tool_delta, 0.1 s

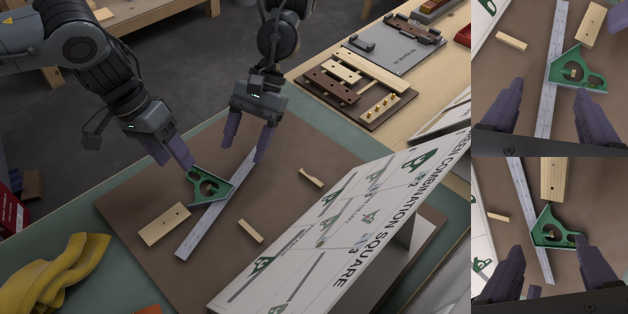R -120 502 398, 40 90 -15, -76 42 50, 60. L 8 513 432, -31 80 -52, -86 1 52, 60. Base. Camera 622, -1 78 63, 100 1 0

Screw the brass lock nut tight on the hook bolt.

R500500500500500500500 L500500496500496499500 B500500500
